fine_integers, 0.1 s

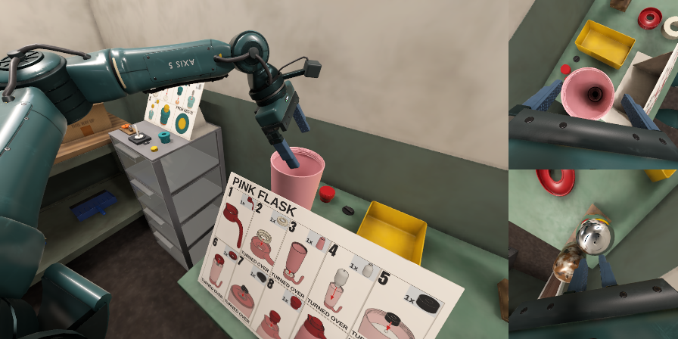R 544 -477 277, 6 -11 -99, 80 60 -1, 22. L 528 113 326, 23 -47 -85, -97 -7 -22, 110. Base. Head 24 36. Camera 109 35 562, 74 33 -59, 40 -91 0
54403,-47693,27739,13577,27134,-1015,2157,52798,11335,32583,20314,-20068,7632,11000,0,0,0,4162,6358

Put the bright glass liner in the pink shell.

54411,-47472,27188,13583,27135,-1019,2157,52799,11330,32561,20301,-20061,7640,11000,-8,-14,-3,4162,6358
